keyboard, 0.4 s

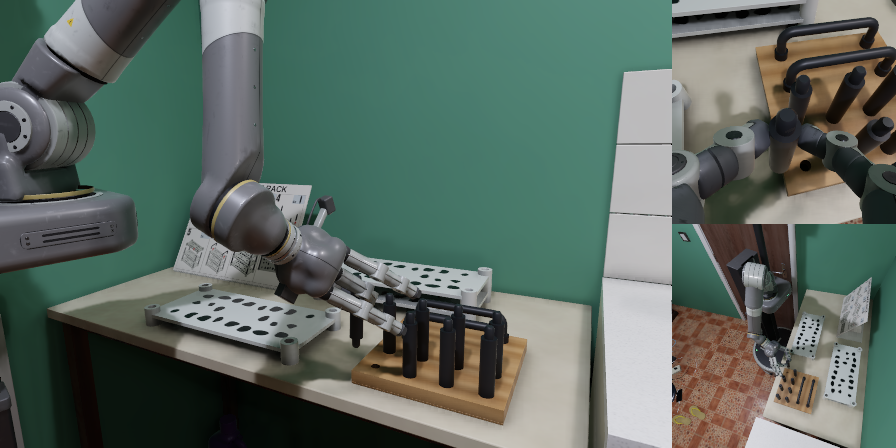R 24 262 709, 55 61 56, 72 0 -70, 16, tips 0 -21 175, 30 99 175, 0 19 177, -30 99 175. Camera 410, 0 20 98, 100 2 0

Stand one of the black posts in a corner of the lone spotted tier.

> a66 r10 w50 q16 x15 thumb 0 -1 0 index 0 -5 1 middle 0 1 0 ring 0 -5 1
